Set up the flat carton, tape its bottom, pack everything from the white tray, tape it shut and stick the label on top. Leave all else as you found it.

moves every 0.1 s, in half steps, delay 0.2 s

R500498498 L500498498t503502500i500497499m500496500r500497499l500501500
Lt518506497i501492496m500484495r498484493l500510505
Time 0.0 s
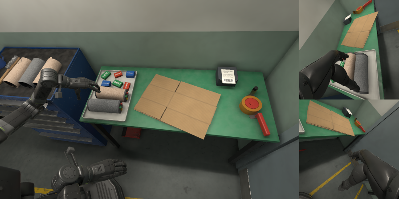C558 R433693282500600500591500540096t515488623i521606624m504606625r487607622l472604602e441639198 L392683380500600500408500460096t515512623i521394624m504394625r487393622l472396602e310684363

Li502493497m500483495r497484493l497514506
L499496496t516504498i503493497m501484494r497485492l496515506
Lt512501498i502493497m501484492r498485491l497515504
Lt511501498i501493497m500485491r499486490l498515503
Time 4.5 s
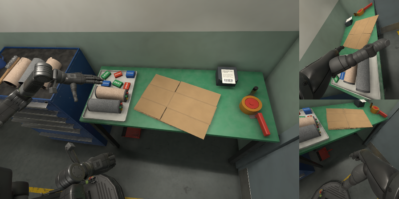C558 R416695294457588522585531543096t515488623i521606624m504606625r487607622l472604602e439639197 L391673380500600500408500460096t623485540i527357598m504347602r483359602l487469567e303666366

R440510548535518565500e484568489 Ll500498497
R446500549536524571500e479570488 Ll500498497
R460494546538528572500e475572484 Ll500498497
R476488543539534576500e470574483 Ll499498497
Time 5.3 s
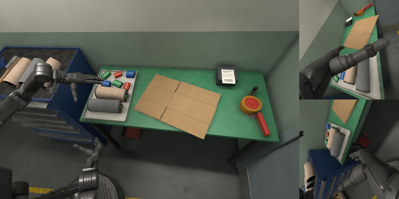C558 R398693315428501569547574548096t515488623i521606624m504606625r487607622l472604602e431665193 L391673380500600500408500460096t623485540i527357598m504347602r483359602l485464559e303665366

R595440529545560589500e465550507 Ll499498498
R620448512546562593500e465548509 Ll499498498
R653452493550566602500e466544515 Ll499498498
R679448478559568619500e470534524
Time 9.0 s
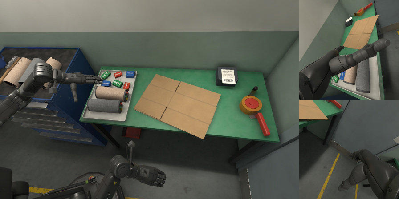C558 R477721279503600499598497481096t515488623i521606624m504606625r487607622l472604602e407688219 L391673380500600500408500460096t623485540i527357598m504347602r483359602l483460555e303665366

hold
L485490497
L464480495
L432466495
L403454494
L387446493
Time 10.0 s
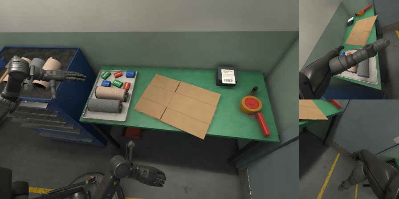C558 R477721279503600499598497481096t515488623i521606624m504606625r487607622l472604602e407688219 L368662379501600500408501460096t623485540i527357598m504347602r483359602l483460555e288666363

L391446492e441478479
L415458494e454484482
L444472496e467486488
L473486497e482492493
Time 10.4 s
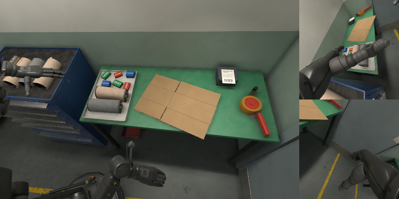C558 R477720279503600499598497481096t515488623i521606624m504606625r487607622l472604602e408688219 L345652378501600500408501460096t623485540i527357598m504347602r483359602l483460555e275663358

hold
L500496500
hold
hold
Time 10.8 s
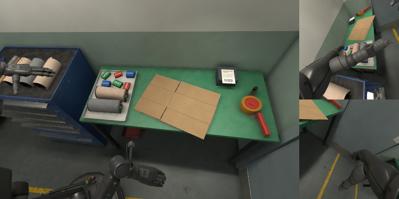C558 R477720279503600499598497481096t515488623i521606624m504606625r487607622l472604602e408688219 L337648378500600500408500460096t623485540i527357598m504347602r483359602l483460555e271661356

hold
hold
L504498497
hold
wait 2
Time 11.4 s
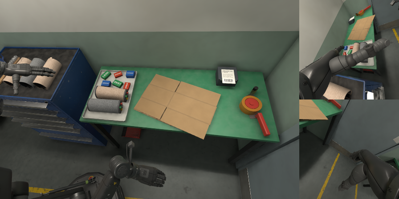C558 R477721279503600499598496481096t515488623i521606624m504606625r487607622l472604602e408688219 L337648378500600500408500460096t623485540i527357598m504347602r483359602l483460555e271661357

hold
B502497504
B507492510
B512486518
B518481525
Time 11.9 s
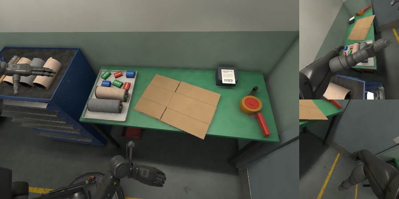C558 R477720280504600499598496482096t515488623i521606624m504606625r487607622l472604602e408688219 L337648378500600500408500460096t623485540i527357598m504347602r483359602l483460555e271661356

B522475531
B527470538
B531466544
B536463550
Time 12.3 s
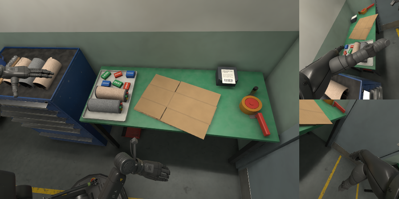C558 R484720285504600500599496489096t515488623i521606624m504606625r487607622l472604602e419688220 L337648374500600500412500453096t623485540i527357598m504347602r483359602l483460555e273661348

B539459554
B542456559
B544453562
B547451565
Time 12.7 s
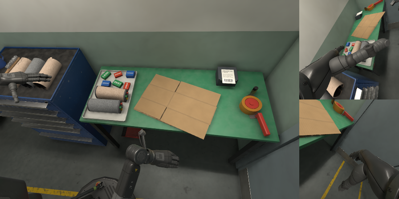C558 R496720299504600500600496503096t515488623i521606624m504606625r487607622l472604602e442688225 L338648365500600500419500441096t623485540i527357598m504347602r483359602l483460555e279661330

B549449568
B550449569
B551448570
B551448570
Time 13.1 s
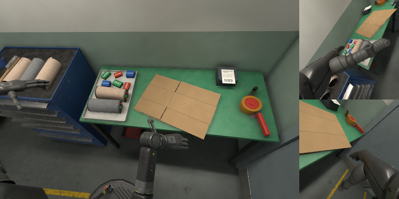C558 R509720319503600501597496522096t515488623i521606624m504606625r487607622l472604602e470688236 L342648353500600500432500426096t623485540i527357598m504347602r483359602l483460555e290661307

B550449569
B548450567
B546452564
B544455561
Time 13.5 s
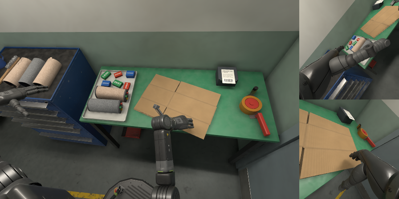C558 R518720344503600502591496542096t515488623i521606624m504606625r487607622l472604602e497688255 L347648343500600500449500414096t623485540i527357598m504347602r483359602l483460555e306661287

B540458556
B537460552
B533465546
B529469541
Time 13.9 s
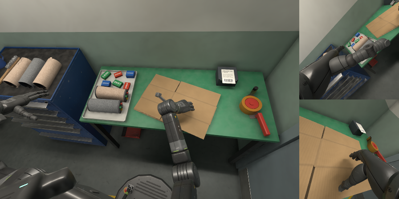C558 R522721367503600502581497558096t515488623i521606624m504606625r487607622l472604602e517688276 L354648334500600500466500406096t623485540i527357598m504347602r483359602l483460555e324661271

B524473535
B519478528
B515484521
B510489514
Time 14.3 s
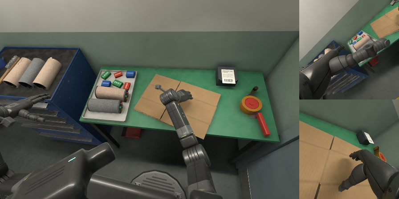C558 R522721383502600502573497568096t515488623i521606624m504606625r487607622l472604602e529688292 L360648330500600500478500402096t623485540i527357598m504347602r483359602l483460555e338661263

B505494507
hold
hold
hold
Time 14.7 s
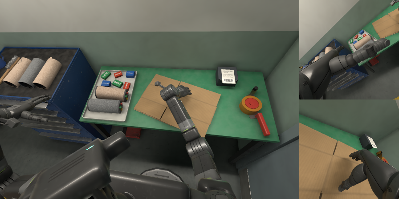C558 R522721389502600502570497571096t515488623i521606624m504606625r487607622l472604602e533688298 L362648328500600500483500402096t623485540i527357598m504347602r483359602l483460555e343661260

hold
hold
hold
hold
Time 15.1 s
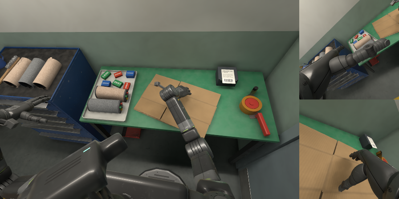C558 R521720389503600503570496571096t515488623i521606624m504606625r487607622l472604602e533688298 L362648328500600500483500402096t623485540i527357598m504347602r483359602l483460555e343661261

hold
L515510501499502496500e502502487
L532526506500504492500e503506475
L557550512502510487500e510520468
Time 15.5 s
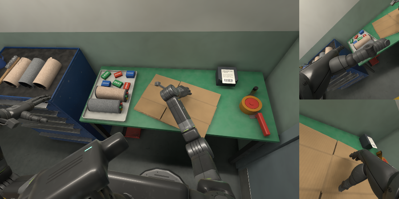C558 R522721389502600503570497571096t515488623i521606624m504606625r487607622l472604602e533688298 L362648328500600500483500402096t623485540i527357598m504347602r483359602l483460555e343661261

L578570516501514482500
L593586517500518478500
L597590516498518478500
L603594515498520478500
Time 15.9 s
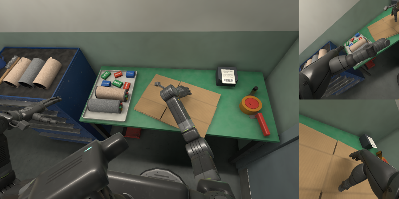C558 R522721389502600503570497571096t515488623i521606624m504606625r487607622l472604602e533688298 L372657330508600500477501403096t623485540i527357598m504347602r483359602l483460555e345664255

L604592513496518478500
L606590510494518481500
L608586510495518485500
L611584507495518487500
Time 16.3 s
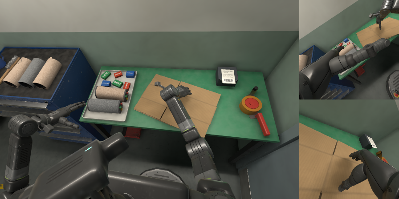C558 R522721389502600503570496571096t515488623i521606624m504606625r487607622l472604602e533688298 L392676333522597495465503406096t623485540i527357598m504347602r483359602l483460555e349672252

L615580505494518489500
L618576500495518493500
L621572495497516496500e525536546
L624568489502516500500e543554545
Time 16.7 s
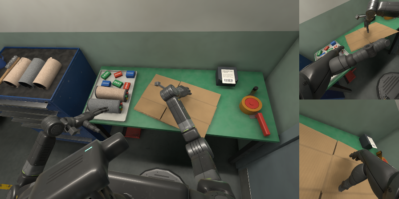C558 R522721389502600503570496571096t515488623i521606624m504606625r487607622l472604602e533688298 L414693334530594487454503411096t623485540i527357598m504347602r483359602l483460555e351675256

L625564484505518503500e559566544
L624562478507518507500e572572537
L625562474510518510500e587574528
L627560470514516512500
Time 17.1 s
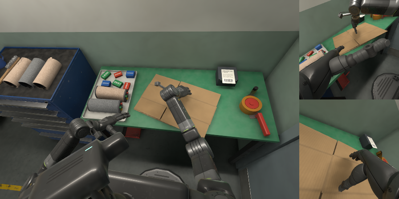C558 R522721389502600503570496571096t515488623i521606624m504606625r487607622l472604602e533688298 L437707331529594483444502417096t623485540i527357598m504347602r483359602l483460555e359685265

L626560468517514515500
L623560464519514515500
L622560465519514517500
L619558463521512516500
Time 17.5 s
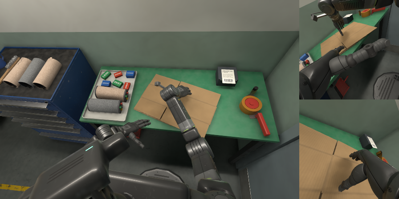C558 R522721389502600503570497571096t515488623i521606624m504606625r487607622l472604602e533688298 L462720326519597488434504425096t623485540i527357598m504347602r483359602l483460555e377699269

L612552467521512514500
L586540471516510509500
L555526481511506506500
L527514491
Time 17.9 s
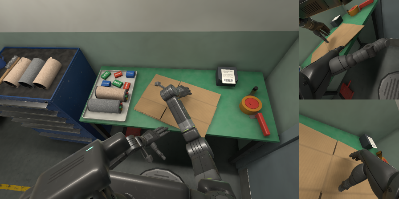C558 R522721389502600503570497571096t515488623i521606624m504606625r487607622l472604602e533688298 L485732320508600500427506431096t623485540i527357598m504347602r483359602l483460555e398707267

hold
L500500500500500500500
hold
hold
